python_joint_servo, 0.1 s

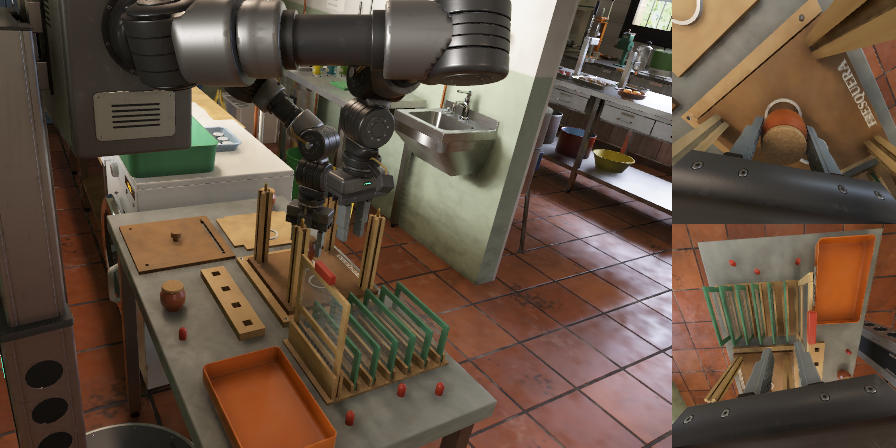R joints 104 45 -122 132 -67 -7 78, 391 -296 307, 0 0 -100, -100 -9 0, 30. L joints 68 -6 -115 53 -59 -4 8, 516 18 75, 0 -1 -100, 58 -82 0, 55. Torso joints 927. Base. Camera -183 -975 762, 56 70 -45, 81 -57 12
right.servo_j([1.817, 0.777, -2.128, 2.302, -1.167, -0.120, 1.366])
right.gripper.move(0.030)
left.servo_j([1.187, -0.113, -2.006, 0.918, -1.034, -0.078, 0.137])
left.gripper.move(0.055)
torso.move(0.927)
base.move(0.000, 0.000, 0.000)

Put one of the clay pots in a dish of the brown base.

right.servo_j([1.818, 0.776, -2.128, 2.303, -1.168, -0.120, 1.368])
left.servo_j([1.182, -0.113, -2.009, 0.910, -1.028, -0.077, 0.131])
left.gripper.move(0.045)
